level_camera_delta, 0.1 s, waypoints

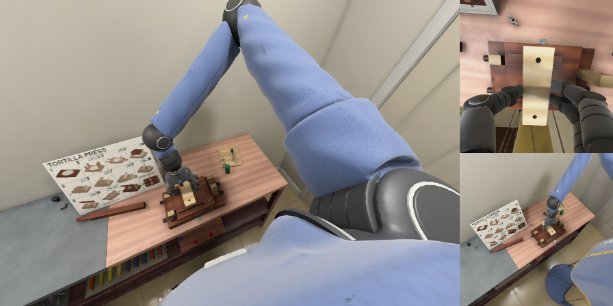R -215 692 358, 2 100 2, 91 -2 42, 45, tips 0 -34 176, 15 33 178, -15 33 177. Base. Head -30 49. Camera 1703, 0 75 66, 100 0 0

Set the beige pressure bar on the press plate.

R500505501500499499485t500528491i500476494m500477494 B500500500 E502500
